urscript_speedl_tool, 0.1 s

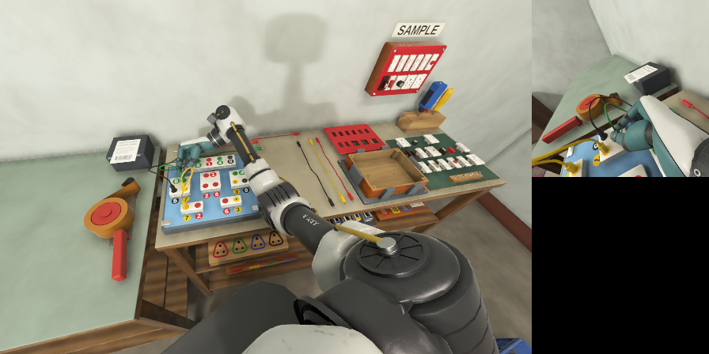R -245 496 428, -31 53 -79, -93 2 37, 0, tips 19 38 125, 16 54 126, 6 45 63, -10 43 56, -22 41 51. Base. Head -38 46. Camera 579, 4 76 64, 100 -5 0

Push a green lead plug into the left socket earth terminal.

speedl(in_tool([-0.004, 0.001, -0.001, 0.00, 0.00, 0.00]), a=5)
rq_move(255)
set_thumb([0.000, 0.000, 0.000])
set_index([0.000, 0.000, 0.000])
set_middle([0.000, 0.000, 0.000])
set_ring([0.000, 0.000, 0.000])
set_little([0.000, 0.000, 0.000])
set_base([0.000, 0.000, 0.00])
set_head([0.00, 0.00])
